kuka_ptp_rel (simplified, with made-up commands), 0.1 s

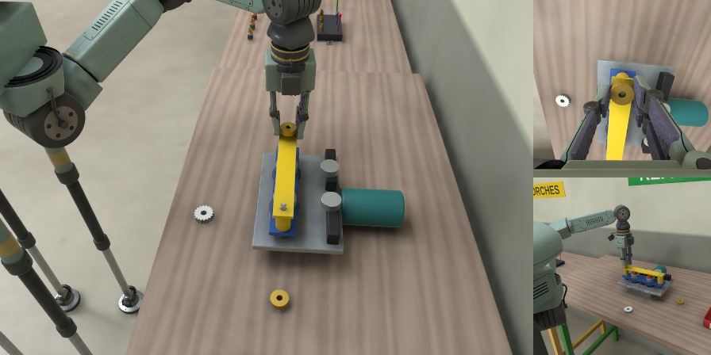R joints -56 115 77 99 63 98 -143, 696 10 154, 0 0 -100, 100 10 0, 30. Torso joints 603. Base. Camera 708 -645 670, -6 70 -71, 100 7 -1

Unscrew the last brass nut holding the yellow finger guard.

PTP_REL {A1 0.06, A2 -0.26, A3 -0.20, A4 0.00, A5 0.21, A6 0.23, A7 1.78}
GRIP(29.2)
